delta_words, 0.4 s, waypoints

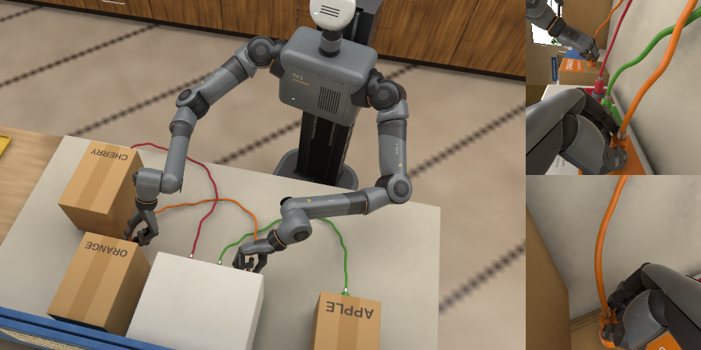R -411 1292 580, -70 45 -55, 61 78 -14, 13, tips 13 31 123, 25 61 126, 6 60 126, -14 43 56. L -45 1288 471, -23 73 -64, 96 6 -28, 14, tips 17 -31 123, 25 -63 125, 6 -60 126, -14 -43 56. Base. Camera 1359, 0 84 54, 100 0 0

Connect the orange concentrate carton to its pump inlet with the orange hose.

R left 3 near 7 tipnear 2 ccw 1 close 13t510544477i498472487m500476486r500500500 L down 1 near 5 tipnear 1 close 13t506460480i498525489m500523487r500500500
